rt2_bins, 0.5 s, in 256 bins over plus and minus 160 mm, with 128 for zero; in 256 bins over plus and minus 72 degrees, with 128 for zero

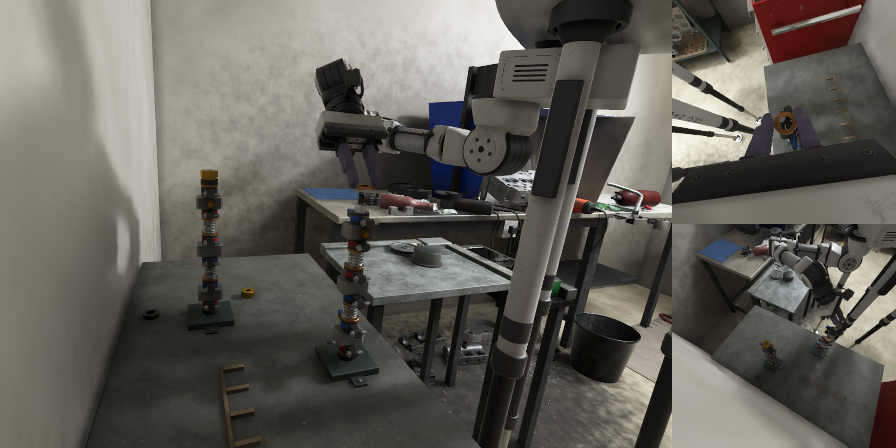R 346 338 1095, -60 36 -71, 51 86 0, 31. Base. Camera 34 835 1167, 57 -78 -25, -79 -60 8

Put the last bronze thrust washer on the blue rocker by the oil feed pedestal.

0 128 130 111 128 128 128 253 128 128 128
